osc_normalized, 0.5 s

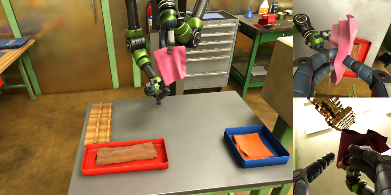R 541 -73 1107, 67 24 71, -33 94 0, 23, tips 0 -21 145, 12 19 146, -12 19 146. L 549 -37 1251, 7 2 -100, 97 24 7, 1, tips 0 9 142, 12 -11 146, -12 -8 145. Base. Camera 1372 -87 1560, -84 -5 -54, -3 100 -4

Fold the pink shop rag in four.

[-0.002, 0.012, 0.059, 0.000, 0.000, 0.000, 0.59, 0.000, -0.008, -0.002, 0.000, 0.009, 0.001, 0.000, 0.000, 0.000, 0.000, 0.000, 0.000, 0.000, 0.000, 0.000, 1.00, 0.000, 0.000, 0.000, 0.000, 0.000, 0.000, 0.000, 0.000, 0.000, 0.000, 0.000, 0.000]
